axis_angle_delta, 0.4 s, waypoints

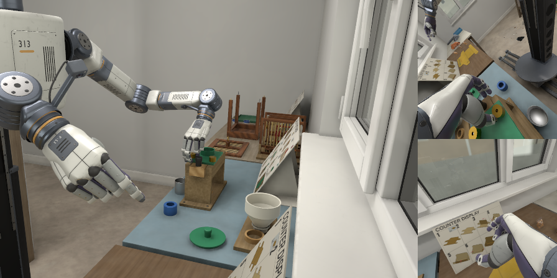R 568 -311 355, 50 50 -71, 71 -71 0, 40, tips 15 9 124, 15 85 125, 6 44 74, -10 40 66, -22 39 59. L 465 335 183, 0 0 -100, 18 98 0, 45, tips 11 -13 125, 24 -73 126, 6 -73 126, -10 -40 65, -21 -38 59. Base. Camera 818 -763 585, -25 93 -28, 96 27 5

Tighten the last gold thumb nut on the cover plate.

right position: -0.1 -0.1 0.0; rotation: 0.80 -0.58 0.17 0.1; gripper: 4.0; thumb: 0.0 0.0 0.0; index: 0.0 0.0 0.0; middle: 0.0 0.0 0.0; ring: 0.0 0.0 0.0; little: 0.0 0.0 0.0
left position: -1.8 -1.5 0.0; rotation: -0.80 0.27 0.54 0.1; gripper: 2.9; thumb: 0.5 -1.5 -0.1; index: 0.0 0.0 0.0; middle: 0.0 0.0 0.0; ring: 0.0 0.0 0.0; little: 0.0 -0.1 0.1
base: 0.0 0.0 0.0
